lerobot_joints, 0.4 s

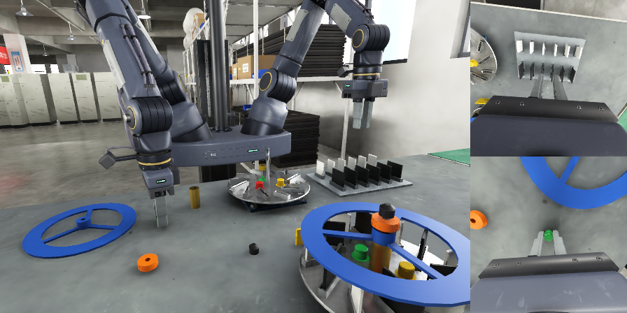R joints 11 43 4 106 -42 35 -72, 448 -252 15, 0 -1 -100, -99 -17 0, 17. L joints 12 12 1 114 -25 53 4, 379 315 172, 0 0 -100, 0 100 0, 19. Torso joints 526. Base. Camera 975 -228 296, -92 26 -28, 28 96 -3
{"right_j1.pos": 11.4, "right_j2.pos": 42.8, "right_j3.pos": 3.7, "right_j4.pos": 106.2, "right_j5.pos": -42.4, "right_j6.pos": 35.5, "right_j7.pos": -72.3, "right_grip.pos": 15, "left_j1.pos": 12.5, "left_j2.pos": 11.8, "left_j3.pos": 0.9, "left_j4.pos": 113.6, "left_j5.pos": -25.2, "left_j6.pos": 53.2, "left_j7.pos": 3.5, "left_grip.pos": 17, "t1.pos": 526.2, "forward.pos": 0.0, "left.pos": 0.0, "turn_left.pos": 0.0}

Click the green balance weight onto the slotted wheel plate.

{"right_j1.pos": 10.0, "right_j2.pos": 37.7, "right_j3.pos": 6.5, "right_j4.pos": 108.1, "right_j5.pos": -40.6, "right_j6.pos": 39.8, "right_j7.pos": -74.6, "right_grip.pos": 0, "left_j1.pos": 12.5, "left_j2.pos": 11.8, "left_j3.pos": 0.9, "left_j4.pos": 113.6, "left_j5.pos": -25.2, "left_j6.pos": 53.2, "left_j7.pos": 3.5, "left_grip.pos": 17, "t1.pos": 526.3, "forward.pos": 0.0, "left.pos": 0.0, "turn_left.pos": 0.0}
